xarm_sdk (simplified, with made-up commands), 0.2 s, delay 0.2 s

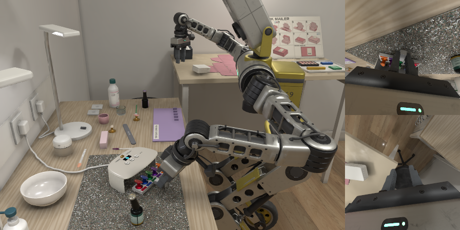R 386 -376 918, 0 0 -100, 50 87 0, 35. L 329 475 778, 45 -20 -87, 40 92 0, 15. Base. Camera 199 1172 1314, 13 -90 -42, -99 -15 0
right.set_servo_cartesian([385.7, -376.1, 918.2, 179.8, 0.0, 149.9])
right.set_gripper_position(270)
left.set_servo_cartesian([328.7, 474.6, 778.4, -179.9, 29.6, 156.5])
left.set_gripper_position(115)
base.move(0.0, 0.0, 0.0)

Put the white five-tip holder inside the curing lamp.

right.set_servo_cartesian([385.8, -376.2, 918.4, 179.8, 0.1, 149.9])
left.set_servo_cartesian([372.3, 455.8, 777.6, -180.0, 29.8, 156.4])
left.set_gripper_position(0)
base.move(0.1, 0.0, 0.0)
